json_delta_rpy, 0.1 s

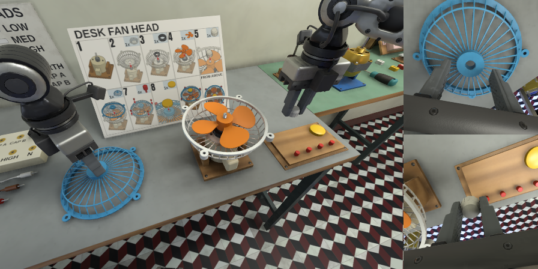R 461 -204 141, 0 0 -100, 25 -97 0, 26. L 331 259 82, 0 0 -100, -63 -78 0, 57. Base. Head 2 47. Camera 119 3 409, 68 3 -73, 4 -100 0

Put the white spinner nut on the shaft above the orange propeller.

{"right": {"position": {"x": -5.2, "y": 20.0, "z": 11.6}, "rotation": {"roll": -0.2, "pitch": -0.3, "yaw": 5.4}, "grip": 0.16}}
